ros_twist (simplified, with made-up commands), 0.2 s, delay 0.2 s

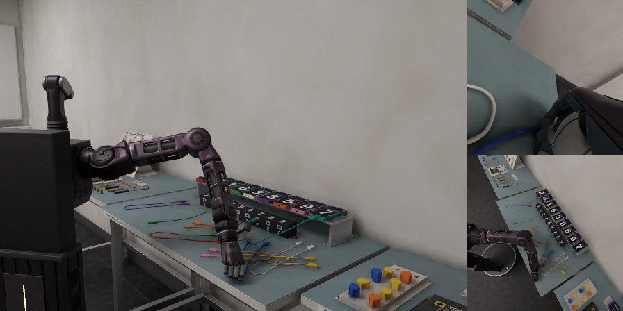R -35 -623 -1, 0 0 -100, -90 -44 0, 0, tips 15 33 91, 16 43 93, 5 36 62, -8 34 55, -18 33 50. Base. Camera -1124 -802 569, 97 17 -17, 17 -98 1

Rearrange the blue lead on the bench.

twist: {linear: {x: 0.005, y: -0.003, z: 0.049}, angular: {x: 0.00, y: 0.00, z: 0.00}}
gripper: {position: 0.000}
thumb: {thumb_x: 0.005, thumb_y: 0.049, thumb_z: -0.034}
index: {index_x: 0.009, index_y: -0.040, index_z: -0.034}
middle: {middle_x: -0.001, middle_y: 0.000, middle_z: -0.011}
ring: {ring_x: 0.000, ring_y: 0.000, ring_z: -0.010}
little: {little_x: 0.002, little_y: 0.000, little_z: -0.007}
cmd_vel: {linear: {x: 0.000, y: 0.000}, angular: {z: 0.00}}
